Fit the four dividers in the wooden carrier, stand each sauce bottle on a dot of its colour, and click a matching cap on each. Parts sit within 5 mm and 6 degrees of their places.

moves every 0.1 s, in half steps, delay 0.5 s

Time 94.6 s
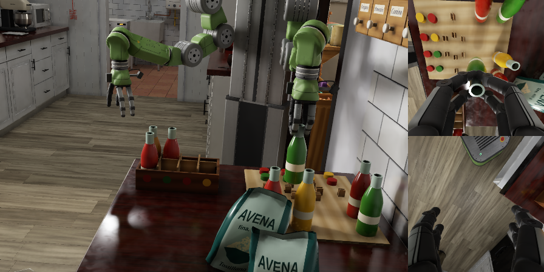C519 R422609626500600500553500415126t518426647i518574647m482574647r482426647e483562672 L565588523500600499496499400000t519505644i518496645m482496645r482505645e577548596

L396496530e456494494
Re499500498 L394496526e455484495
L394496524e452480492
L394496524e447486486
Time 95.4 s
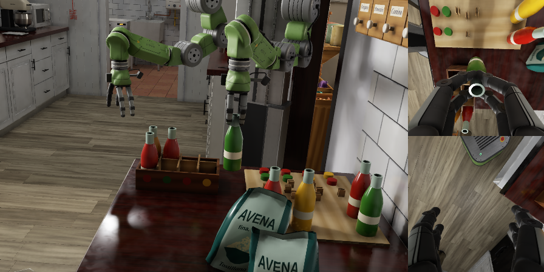C519 R422609626500600500553500415126t518426647i518574647m482574647r482426647e483562672 L521588538501600500496500400000t519505644i518496645m482496645r482505645e560549600

L415494523
L433496521
L451496516
L473496510
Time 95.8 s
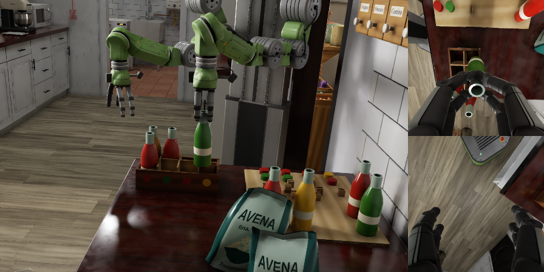C519 R422610626500600500553500415126t518426647i518574647m482574647r482426647e483562672 L498589543501600500496500400000t519505644i518496645m482496645r482505645e548546598

L489494505
hold
L503496501
hold
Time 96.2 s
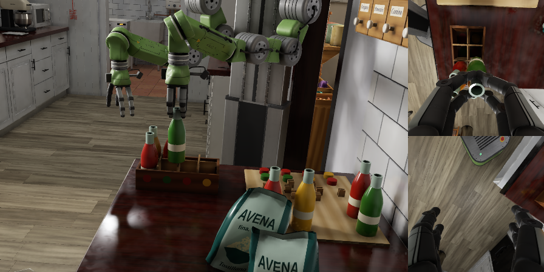C519 R422610626500600500553500415126t518426647i518574647m482574647r482426647e483562672 L479589548501600500496500400000t519505644i518496645m482496645r482505645e536543596

hold
hold
hold
L506496501
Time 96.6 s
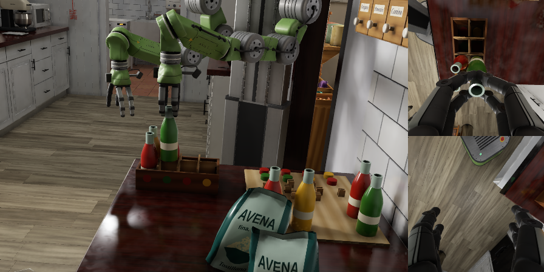C519 R422610626500600500553500415126t518426647i518574647m482574647r482426647e483562672 L475588549500600500496500400000t519505644i518496645m482496645r482505645e534542596

L507498500
hold
hold
hold
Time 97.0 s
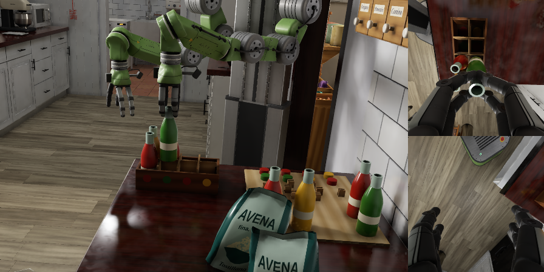C519 R422610626500600500553500415126t518426647i518574647m482574647r482426647e483562672 L475588549500600500496500400000t519505644i518496645m482496645r482505645e534542596

L504504502
L504514502
L504524502
L502526503
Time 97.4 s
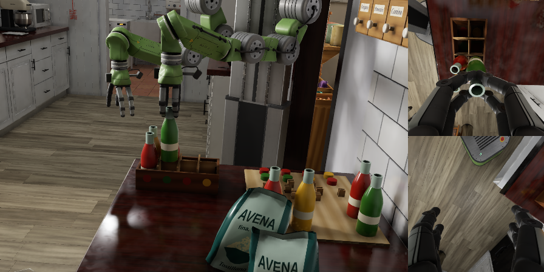C519 R422610626500600500553500415126t518426647i518574647m482574647r482426647e483562672 L475589549500600500496500400000t519505644i518496644m482496645r482505645e534543596

L504530502
L504532502498500501500
L504542502
L503548501
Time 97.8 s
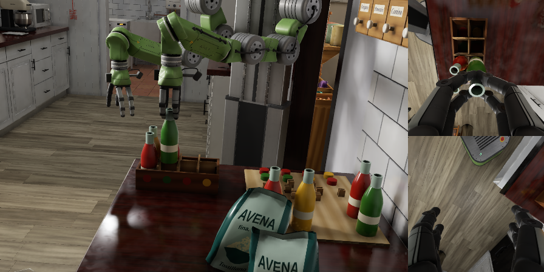C519 R422610626500600500553500415126t518426647i518574647m482574647r482426647e483562672 L475591549500600500496500400000t519505644i518496645m482496645r482505645e534544596

L503548501
L503540501
L504528502
L504518502
